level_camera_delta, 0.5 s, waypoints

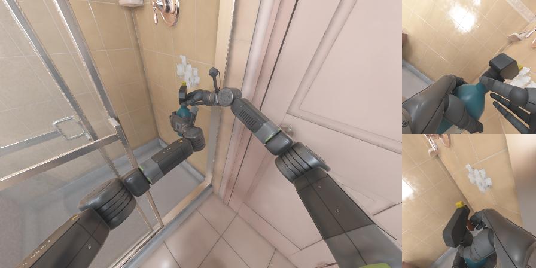R -68 276 579, -91 42 1, 2 4 100, 55, tips 16 17 124, 20 88 126, 4 85 125, -13 86 122, -28 89 109. L -74 351 583, 20 22 95, 98 3 -21, 75, tips 15 5 125, 21 -85 125, 4 -85 126, -13 -88 122, -28 -87 109. Base. Head -9 29. Camera 486, 2 63 78, 100 -3 0

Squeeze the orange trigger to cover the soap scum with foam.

R501499501500500500479t500529493i501478498m500487499r500491500l500490500 L501499499500500500485t499462501i499524497m501514497r500504500l503506501 E500500
